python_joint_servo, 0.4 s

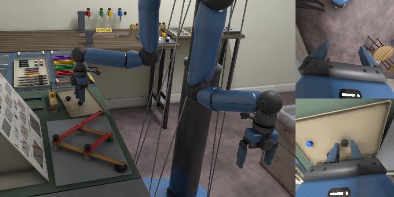R joints 29 -12 108 0 -95 -24, 323 -350 842, 0 0 -100, 9 100 0, 36. L joints 90 -10 123 0 -113 -20, 80 498 938, 0 0 -100, -94 34 0, 94. Torso joints 770. Base. Camera 925 1015 1604, -53 -72 -45, -82 56 7
right.servo_j([0.505, -0.216, 1.881, 0.002, -1.665, -0.411])
right.gripper.move(0.036)
left.servo_j([1.570, -0.168, 2.142, 0.000, -1.974, -0.351])
left.gripper.move(0.094)
torso.move(0.770)
base.move(0.000, 0.000, 0.000)

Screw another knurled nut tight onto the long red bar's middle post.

right.servo_j([0.505, -0.216, 1.834, 0.002, -1.617, -0.412])
